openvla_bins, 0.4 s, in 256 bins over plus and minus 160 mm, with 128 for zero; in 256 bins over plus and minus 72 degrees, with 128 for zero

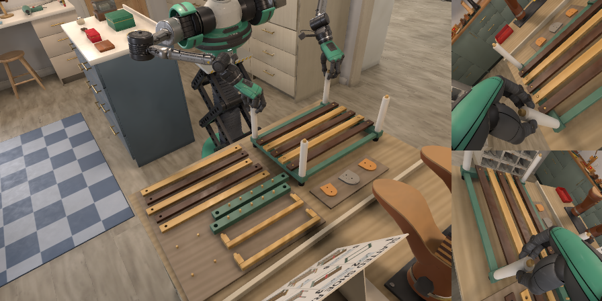R 108 -162 1177, 10 75 65, 96 11 -27, 16, tips 15 30 124, 24 61 125, 6 62 124, -10 41 57, -22 41 52. L 443 -326 1315, 11 74 66, -44 -56 70, 16, tips 15 -30 124, 24 -61 125, 6 -62 124, -10 -41 57, -22 -41 52. Base. Camera 839, -11 -76 -65

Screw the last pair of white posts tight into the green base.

128 129 128 134 174 168 3 128 128 128 128 128 128 128 128 128 128 130 127 128 129 127 127 128 128 134 175 168 2 129 125 127 128 128 127 128 128 128 128 126 127 127 127 127 128 128 128
